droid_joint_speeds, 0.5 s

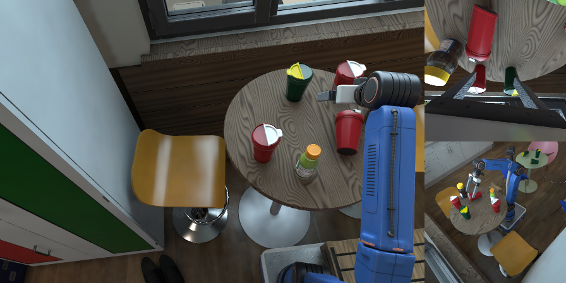R joints 104 -16 83 6 78 -4, 183 -535 1178, -4 -59 -80, 99 -15 6, 110. Camera 593 4 1907, 0 -52 -86, -99 10 -7

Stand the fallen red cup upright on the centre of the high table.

[-0.04, 0.19, -0.23, -0.30, 0.64, 0.21, 0.19]
